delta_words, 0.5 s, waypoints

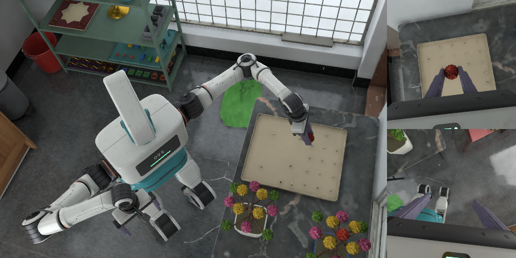R -372 1342 425, 0 100 0, -77 0 -64, 128. L 297 1499 806, 33 94 -10, -31 0 -95, 40. Base. Camera 1671, -12 85 51, 99 14 0

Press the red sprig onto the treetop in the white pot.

R right 0 L left 95 up 118 near 110 ccw 1 close 10 B500500500
